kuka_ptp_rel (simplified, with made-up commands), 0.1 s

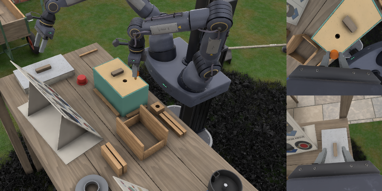R joints 0 41 -14 59 -2 50 -17, 692 -319 185, 47 5 -88, 9 -100 -1, 50. L joints -14 17 19 104 -24 73 -2, 381 91 205, 0 0 -100, -69 -72 0, 29. Torso joints 501. Base. Camera 903 936 1049, -40 -59 -71, -85 52 4

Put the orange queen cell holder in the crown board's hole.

R: PTP_REL {A1 -0.01, A2 -0.04, A3 0.00, A4 0.06, A5 0.00, A6 -0.02, A7 0.00}
L: PTP_REL {A1 -1.01, A2 2.49, A3 -0.06, A4 -2.05, A5 -0.62, A6 -0.01, A7 1.07}
L: GRIP(23.9)
